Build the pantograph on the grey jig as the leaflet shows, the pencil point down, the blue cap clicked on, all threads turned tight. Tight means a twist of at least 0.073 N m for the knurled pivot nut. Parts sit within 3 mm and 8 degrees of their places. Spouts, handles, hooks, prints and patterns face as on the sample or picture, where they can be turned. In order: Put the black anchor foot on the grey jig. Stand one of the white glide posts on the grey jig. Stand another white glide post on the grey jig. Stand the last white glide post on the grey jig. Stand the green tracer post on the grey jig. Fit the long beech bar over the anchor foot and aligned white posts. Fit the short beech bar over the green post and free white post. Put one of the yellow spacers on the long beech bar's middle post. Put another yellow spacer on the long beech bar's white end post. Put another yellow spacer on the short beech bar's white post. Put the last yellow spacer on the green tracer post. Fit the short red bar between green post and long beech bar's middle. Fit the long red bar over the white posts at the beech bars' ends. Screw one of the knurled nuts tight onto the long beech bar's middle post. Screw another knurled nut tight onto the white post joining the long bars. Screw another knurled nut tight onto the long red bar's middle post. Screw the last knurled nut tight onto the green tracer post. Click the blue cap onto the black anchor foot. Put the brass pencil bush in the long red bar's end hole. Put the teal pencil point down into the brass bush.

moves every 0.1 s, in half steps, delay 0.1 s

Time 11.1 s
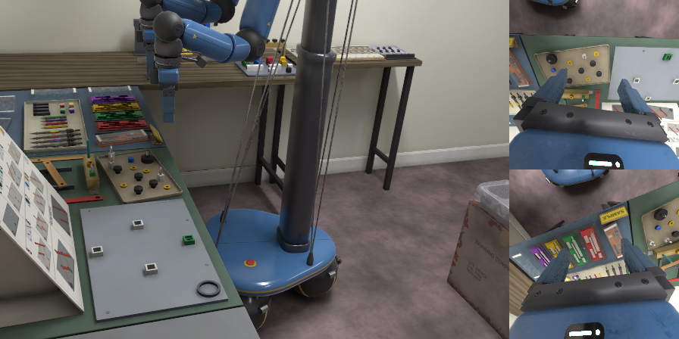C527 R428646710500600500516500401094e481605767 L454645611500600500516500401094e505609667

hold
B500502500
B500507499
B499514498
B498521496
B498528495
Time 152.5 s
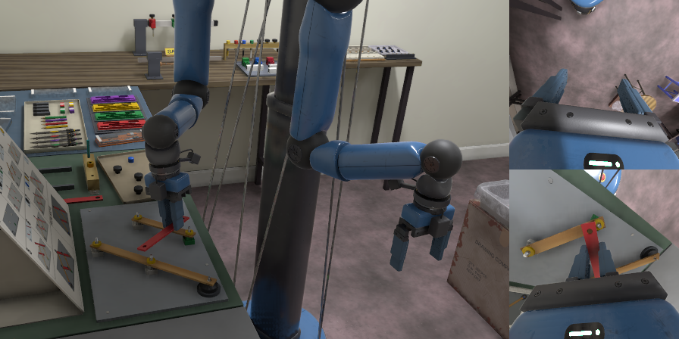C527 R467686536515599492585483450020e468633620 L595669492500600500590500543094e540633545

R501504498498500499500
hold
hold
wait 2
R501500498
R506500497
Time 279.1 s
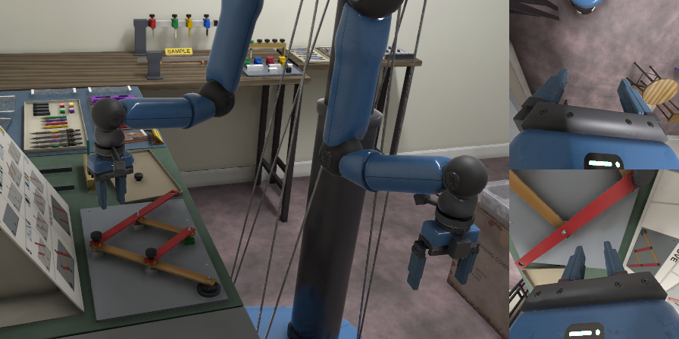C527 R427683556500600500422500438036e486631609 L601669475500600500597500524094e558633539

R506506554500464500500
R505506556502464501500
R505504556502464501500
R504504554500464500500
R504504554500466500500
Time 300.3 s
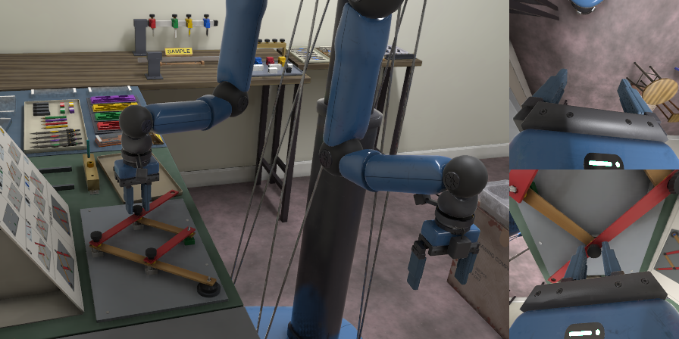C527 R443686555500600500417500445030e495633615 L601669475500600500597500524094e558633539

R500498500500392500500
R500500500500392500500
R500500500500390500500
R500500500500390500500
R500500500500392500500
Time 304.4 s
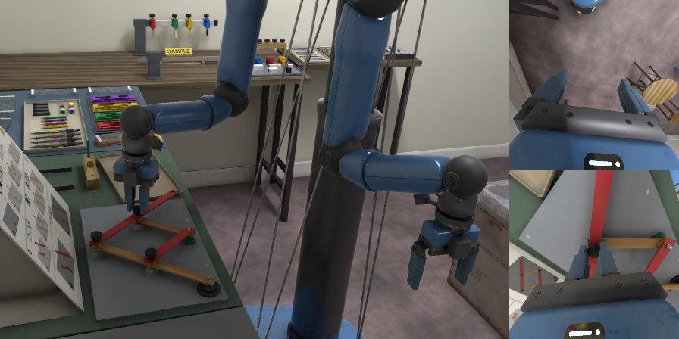C527 R443687555499600500595501468023e495633615 L601669475500600500597500524094e558633539

R500500500498608499500
R500500500501608498500
R500500500500608500500
R500500500500608500500
R500500500498608499500
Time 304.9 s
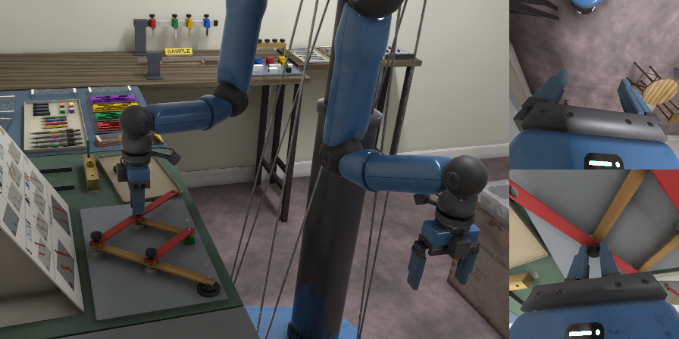C527 R443687555500600500520500402023e495633615 L601669475500600500597500524094e558633539

R500500500498610499500
R501500498500610500500
R501500498500608500500
R501500498499608502500
R500500500499608502500
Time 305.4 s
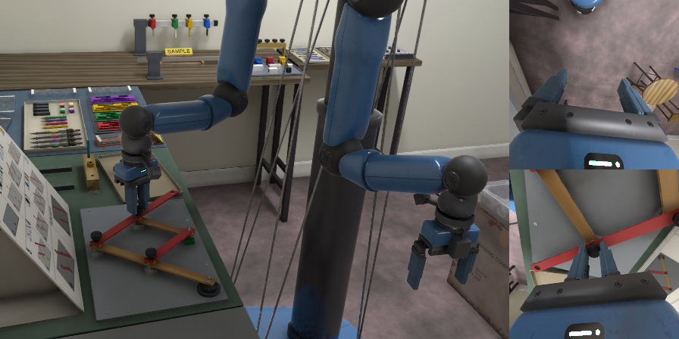C527 R443687555500600500425500434023e494633615 L601669475500600500597500524094e558633539

R500500500498608499500
R500500500498608499500
R500500500500608500500
R500500500500602500500
R500500500500562500500
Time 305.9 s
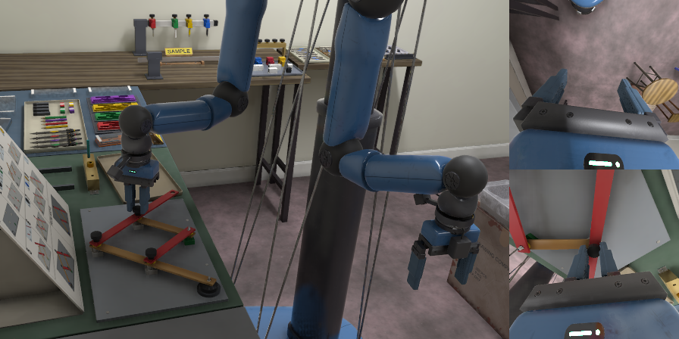C527 R443687555500600500405500531023e495633615 L601669475500600500597500524094e558633539

R500500500500520500500
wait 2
R500498500500500500510
R500498500500500500507
hold
R500500500
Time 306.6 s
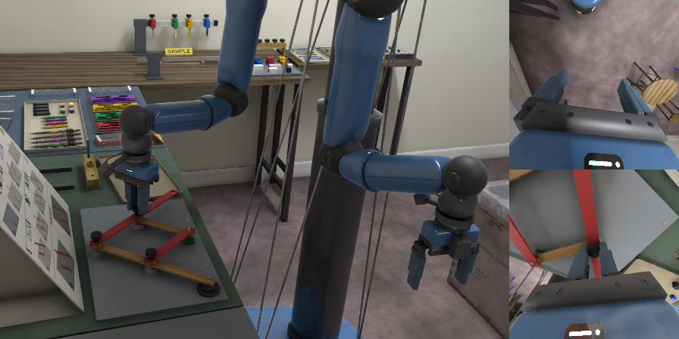C527 R443687555500600500412500547026e495633615 L601669475500600500597500524094e558633539

R500500500500476500500
R500500500500430500500
R500500500500400500500
R500500500500394500500
R500500500500392500500
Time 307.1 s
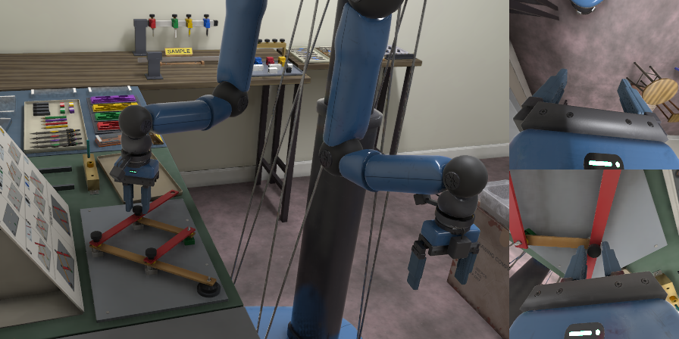C527 R443687555500600500400500504030e494633615 L601669475500600500597500524094e558633539

R500500500500392500500
R500500500500392500500
R500498500500390500500
R500498500500390500500
R500500500500392500500
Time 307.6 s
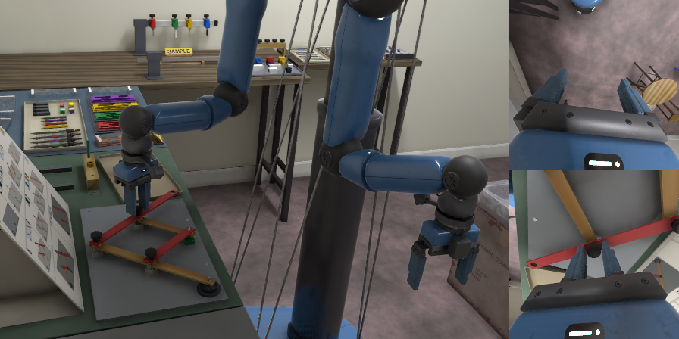C527 R443687555500600500447500415030e494633615 L601669475500600500597500524094e558633539

R500500500500392500500
R502500501500392500500
R502500501500392500500
R500500500500392500500
R500500500500392500500
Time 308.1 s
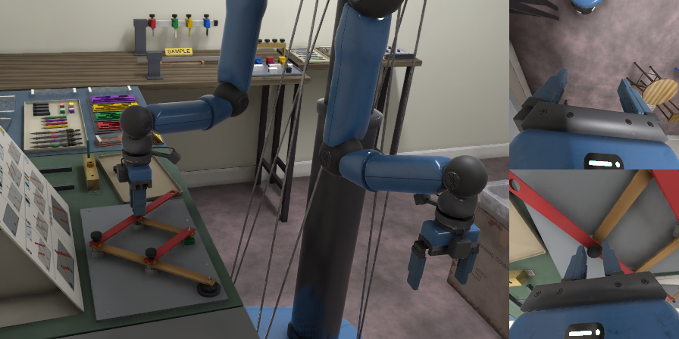C527 R443687555500600500547500412030e495633615 L601669475500600500597500524094e558633539

R500498500500392500500
R500498500500392500500
R500500500500392500500
R500500500502392501500
R500500500502392501500
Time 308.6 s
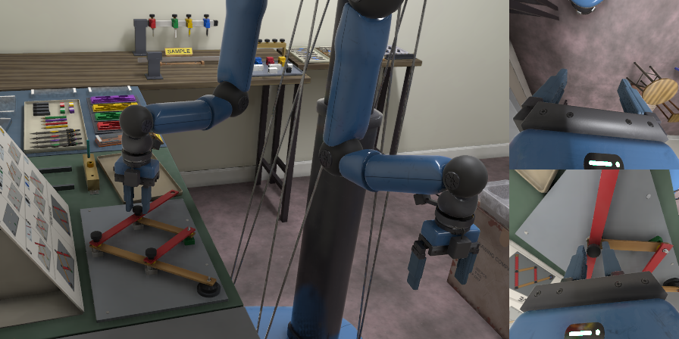C527 R443687555500600499600500496030e495633615 L601669475500600500597500524094e558633539

R500500500500392500500
R500500500500392500500
R500500500500392500500
R500498500500392500500
R500498500500392500500
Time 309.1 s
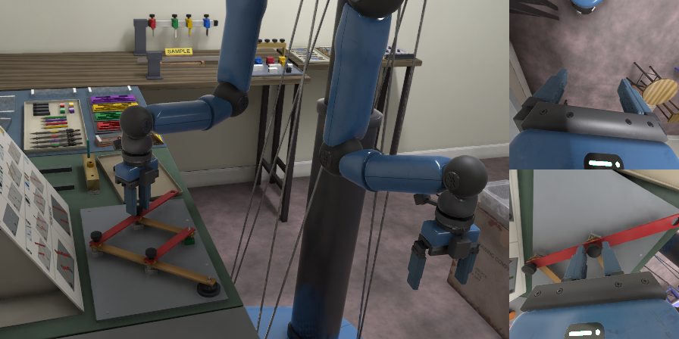C527 R443687554500600500554500584030e495633615 L601669475500600500597500524094e558633539

R500500500500390500500
R500500500500390500500
R500500500500392500500
R500500500500418500500
R500500500500462500500
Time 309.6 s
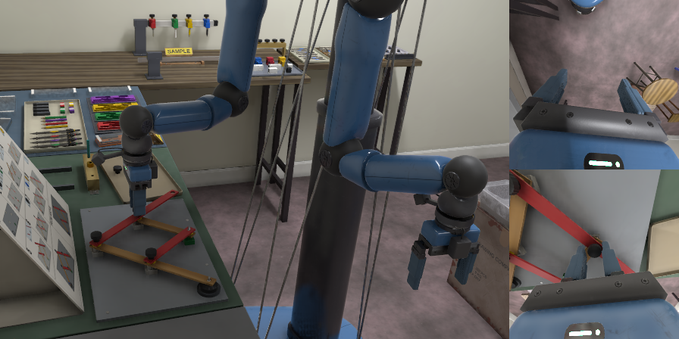C527 R443687554500600500454500589030e495633615 L601669475500600500597500524094e558633539

R500498500500490500500
hold
hold
R499500502500548500483
R499500502500594500500
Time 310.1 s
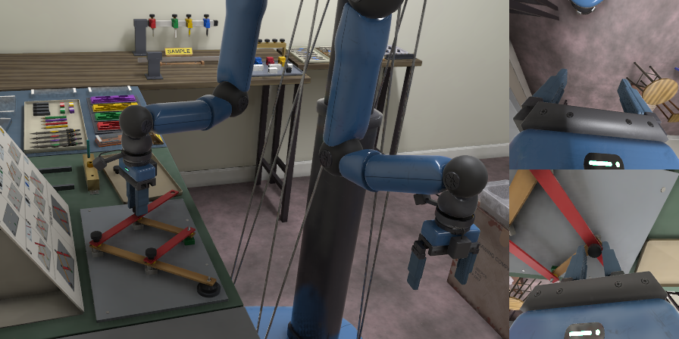C527 R443686554500600500439500579030e495633615 L601669475500600500597500524094e558633539

R500500500500608500500
R500500500500608500500
R500500500500608500500
R500500500500608500500
R500500500500608500500
